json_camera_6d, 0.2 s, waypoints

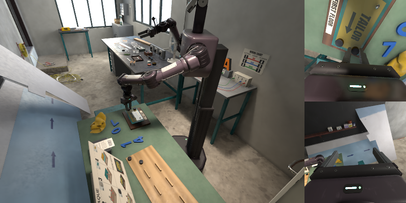R -100 -560 1320, -94 35 -2, -22 -54 81, 110. L -200 60 1313, -2 82 57, -69 40 -60, 24. Base. Camera 878, 2 -82 -57
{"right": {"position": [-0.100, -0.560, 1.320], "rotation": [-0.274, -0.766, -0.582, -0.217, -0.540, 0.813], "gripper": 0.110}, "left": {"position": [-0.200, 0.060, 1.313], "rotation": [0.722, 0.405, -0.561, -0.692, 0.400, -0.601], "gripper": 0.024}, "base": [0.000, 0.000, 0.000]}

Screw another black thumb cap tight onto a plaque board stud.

{"right": {"position": [-0.101, -0.560, 1.320], "rotation": [-0.275, -0.765, -0.582, -0.217, -0.540, 0.813], "gripper": 0.110}, "left": {"position": [-0.201, 0.062, 1.315], "rotation": [0.722, 0.405, -0.561, -0.692, 0.400, -0.601], "gripper": 0.014}, "base": [0.000, 0.000, 0.000]}
